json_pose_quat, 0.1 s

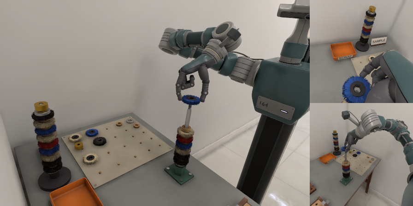R 473 -109 304, 26 32 -91, 76 -64 -1, 35, tips 16 12 124, 15 79 126, 6 45 63, -10 43 57, -22 41 52. Base. Camera 922 235 535, -60 -68 -43, -77 64 8
{"arm": {"position": [0.473, -0.109, 0.304], "rotation": [0.094, -0.886, -0.411, -0.192], "gripper": 0.035, "thumb": [0.016, 0.012, 0.124], "index": [0.015, 0.079, 0.126], "middle": [0.006, 0.045, 0.063], "ring": [-0.010, 0.043, 0.057], "little": [-0.022, 0.041, 0.052]}, "base": [0.000, 0.000, 0.000]}

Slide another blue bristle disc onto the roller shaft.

{"arm": {"position": [0.474, -0.109, 0.295], "rotation": [0.093, -0.886, -0.411, -0.192], "gripper": 0.020, "thumb": [0.016, 0.020, 0.123], "index": [0.016, 0.071, 0.125], "ring": [-0.010, 0.043, 0.056], "little": [-0.021, 0.041, 0.052]}}
